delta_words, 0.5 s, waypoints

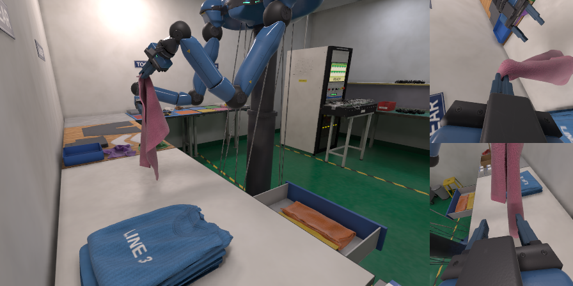R -315 169 1055, 47 47 -75, -85 0 -53, 61. L -281 -10 909, -72 60 33, 56 80 -23, 4. Base. Camera 1278, 0 29 96, 100 1 0

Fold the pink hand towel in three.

R left 11 down 2 near 5 ccw 6 L right 6 up 1 away 1 cw 5 tipleft 3 close 4 B500500500
